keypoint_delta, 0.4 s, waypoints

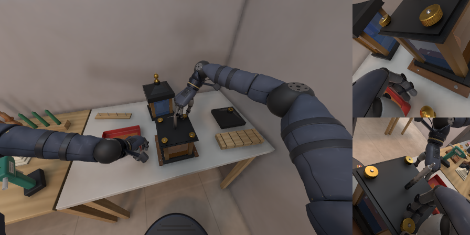R 40 410 429, 1 100 0, -79 0 -61, 18, tips 15 30 124, 24 63 125, 6 63 125, -10 41 57, -22 41 52. L -161 513 279, 0 100 0, -26 0 -97, 40, tips 15 -19 124, 24 -74 125, 6 -74 125, -10 -40 66, -21 -39 60. Base. Head 0 45. Camera 589, 0 70 71, 100 0 0

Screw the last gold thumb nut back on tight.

R501499500491500471504500527t501508498i499498499m500497499r500502498l500501499 L499500500502499504500499496t500500500r500500500l500500500 B500500500
